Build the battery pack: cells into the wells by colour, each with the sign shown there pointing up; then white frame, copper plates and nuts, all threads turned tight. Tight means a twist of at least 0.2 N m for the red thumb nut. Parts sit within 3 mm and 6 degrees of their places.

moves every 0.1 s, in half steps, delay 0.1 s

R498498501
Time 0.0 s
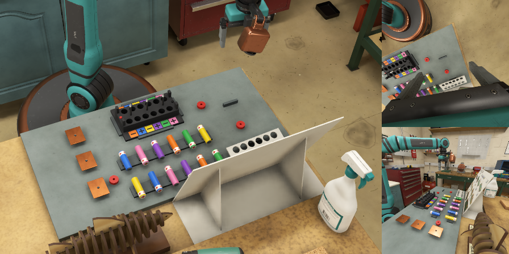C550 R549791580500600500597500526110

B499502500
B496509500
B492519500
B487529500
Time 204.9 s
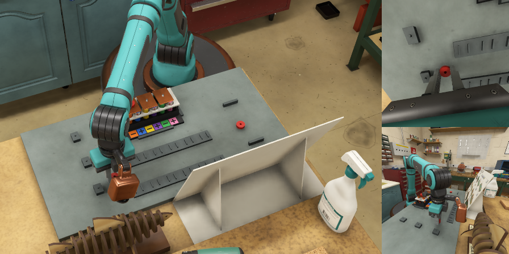C550 R461843496500600500588500547024

R546430591500416502500
R549432598500398500500
R550436600500384500500
R550440602502376499500
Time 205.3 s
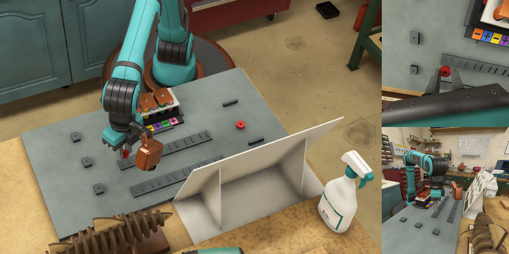C550 R468832510499600499558501581024

R551446605502370500500
R553456607502366500500
R556470612500364500500
R557482614502364500500
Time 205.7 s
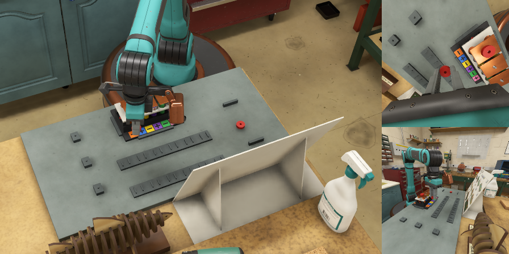C550 R476824526499600499489501599024

R557492616502366500500
R557496614502372500500
R557498614502382500500
R556498612502394500500
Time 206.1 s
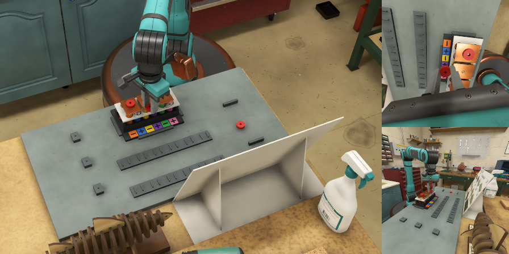C550 R484823542499600499431500572024

R546504593502420500500
R535510570500446500500
R521510542500472498500
hold
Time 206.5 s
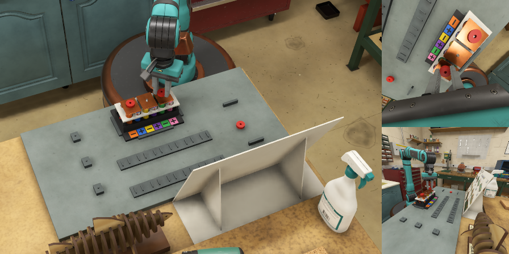C550 R492824559499600499404500528024

hold
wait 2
R500500502
R500502502500500502500
R500504502
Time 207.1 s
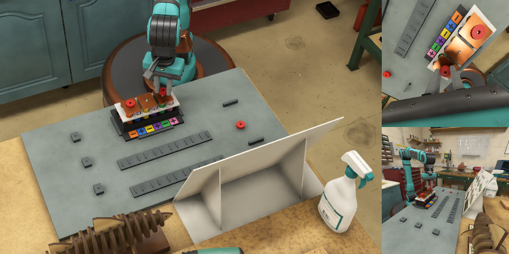C550 R493825560500600500403500525024

R501506502
R501506502500500500500
R501506502500508500500
R501502502500544500500
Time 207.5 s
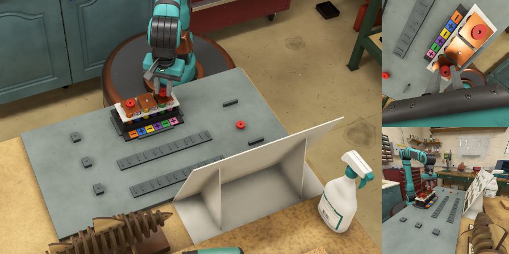C550 R493826560499600500403500525024

R501500502500588500500
R501500502500622500500
R501500502500638500500
R500500502500644500500
